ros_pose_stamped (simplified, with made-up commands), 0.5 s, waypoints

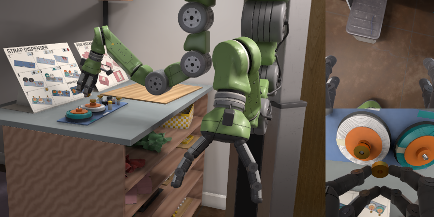R 433 -528 105, 29 -18 -94, 55 84 0, 21, tips 18 -18 146, 18 20 146, -18 6 146, -18 -5 146. L 425 541 133, 30 30 -91, 82 -57 8, 126, tips 18 74 147, 18 -74 147, -18 -74 147, -18 74 147. Base. Camera 792 1107 449, -40 -89 -24, -91 40 3
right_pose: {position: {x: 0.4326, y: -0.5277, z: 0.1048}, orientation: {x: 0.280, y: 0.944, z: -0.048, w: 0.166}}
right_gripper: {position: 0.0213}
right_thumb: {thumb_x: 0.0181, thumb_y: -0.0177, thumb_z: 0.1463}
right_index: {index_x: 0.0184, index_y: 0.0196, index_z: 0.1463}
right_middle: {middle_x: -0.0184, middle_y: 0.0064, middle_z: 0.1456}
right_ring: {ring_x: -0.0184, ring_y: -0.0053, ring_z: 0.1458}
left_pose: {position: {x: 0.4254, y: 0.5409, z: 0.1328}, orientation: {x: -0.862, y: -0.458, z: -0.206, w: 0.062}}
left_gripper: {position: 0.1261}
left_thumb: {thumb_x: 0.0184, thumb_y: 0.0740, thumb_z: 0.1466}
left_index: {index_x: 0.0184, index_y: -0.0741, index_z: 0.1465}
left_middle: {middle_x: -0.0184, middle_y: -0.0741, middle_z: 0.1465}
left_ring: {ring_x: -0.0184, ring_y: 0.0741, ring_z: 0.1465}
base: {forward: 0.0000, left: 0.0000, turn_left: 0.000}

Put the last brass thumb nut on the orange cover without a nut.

right_pose: {position: {x: 0.4793, y: -0.4636, z: 0.1015}, orientation: {x: 0.274, y: 0.946, z: -0.046, w: 0.168}}
right_gripper: {position: 0.0063}
right_thumb: {thumb_x: 0.0181, thumb_y: -0.0105, thumb_z: 0.1440}
right_index: {index_x: 0.0184, index_y: 0.0088, index_z: 0.1431}
right_middle: {middle_x: -0.0184, middle_y: -0.0032, middle_z: 0.1415}
right_ring: {ring_x: -0.0184, ring_y: 0.0043, ring_z: 0.1417}
left_pose: {position: {x: 0.4252, y: 0.5409, z: 0.1329}, orientation: {x: -0.862, y: -0.458, z: -0.206, w: 0.062}}
base: {forward: -0.0001, left: 0.0001, turn_left: 0.000}
